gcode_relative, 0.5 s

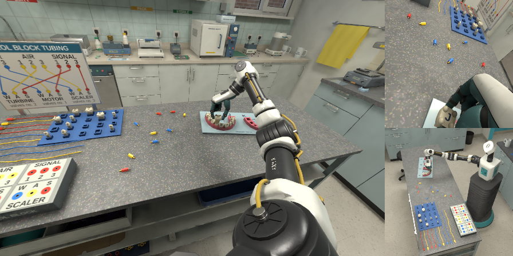R 405 -594 980, -12 13 -98, 76 65 -1, 17, tips 16 24 124, 15 67 126, 6 45 62, -10 43 56, -22 41 51. Base. Head -46 35. Camera 98 -63 1385, 51 -58 -63, -71 -70 7

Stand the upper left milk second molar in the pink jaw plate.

G91 G1 X0.6 Y-2.0 Z-0.9 A0.0 B0.0 C0.0 S2.4
M100 (base) -3.5 -90.6 0.1
